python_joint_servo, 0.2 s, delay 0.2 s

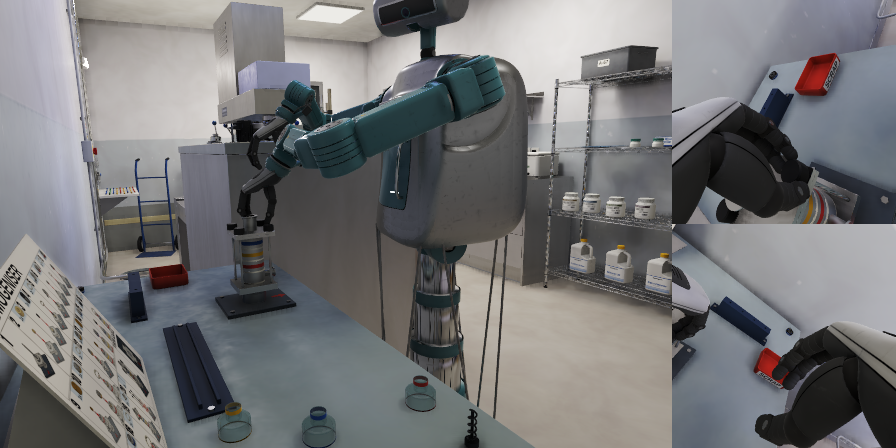R joints 68 60 -53 133 59 -92 59, 417 -231 343, 0 0 -100, 100 8 0, 38, tips 14 20 124, 24 73 125, 7 73 125. L joints 70 7 -83 95 34 -81 68, 456 -75 208, -1 0 -100, -95 32 1, 21, tips 16 -28 124, 23 -65 124, 5 -63 125. Torso joints 449. Base. Camera 490 1068 393, -20 -96 -18, -98 21 -3
right.servo_j([1.179, 1.047, -0.918, 2.329, 1.024, -1.600, 1.028])
right.gripper.move(0.038)
right.move_thumb(0.014, 0.020, 0.124)
right.move_index(0.024, 0.073, 0.125)
right.move_middle(0.007, 0.073, 0.125)
left.servo_j([1.220, 0.120, -1.453, 1.656, 0.600, -1.408, 1.187])
left.gripper.move(0.021)
left.move_thumb(0.016, -0.028, 0.124)
left.move_index(0.023, -0.065, 0.124)
left.move_middle(0.005, -0.063, 0.125)
torso.move(0.449)
base.move(0.000, 0.000, 0.000)

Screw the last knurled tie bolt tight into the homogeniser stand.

right.servo_j([1.183, 1.042, -0.919, 2.327, 1.024, -1.605, 1.029])
right.move_thumb(0.015, 0.020, 0.124)
left.servo_j([1.253, 0.110, -1.490, 1.654, 0.606, -1.422, 1.256])
left.gripper.move(0.003)
left.move_thumb(0.018, -0.052, 0.116)
left.move_index(0.023, -0.058, 0.123)
left.move_middle(0.005, -0.052, 0.121)
